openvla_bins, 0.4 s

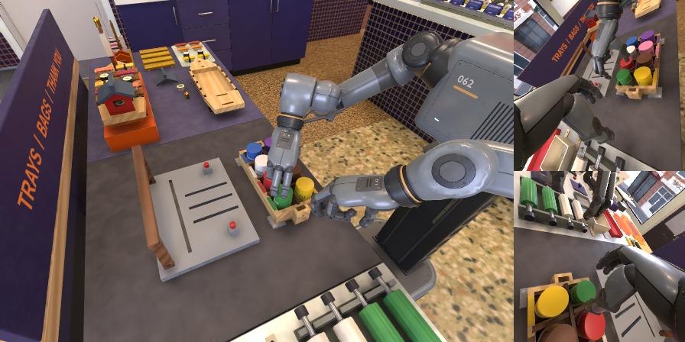R 71 25 643, -2 69 72, -33 68 -65, 68, tips 17 4 124, 27 89 124, 6 89 124, -13 40 67. L 174 88 508, -1 69 73, 93 28 -25, 68, tips 16 -4 124, 27 -88 125, 6 -89 124, -13 -40 66. Base. Camera 620, 1 -69 -73

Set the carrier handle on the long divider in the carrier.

128 128 127 128 128 128 181 128 128 128 128 128 128 128 128 128 128 128 128 128 128 128 128 128 128 181 128 128 128 128 128 128 128 128 128 128 128 128 135 128 143
